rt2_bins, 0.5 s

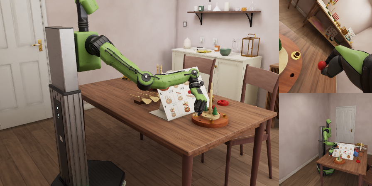R 405 -645 105, -27 3 -96, -18 -98 2, 2, tips 15 34 124, 16 58 126, 7 44 64, -10 42 57. Base. Camera -698 -1597 672, 56 77 -30, 80 -60 -2

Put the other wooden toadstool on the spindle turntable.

0 156 132 120 103 94 154 255 128 128 128 128 128 128 128 128 128 128 128 128 128 128 128
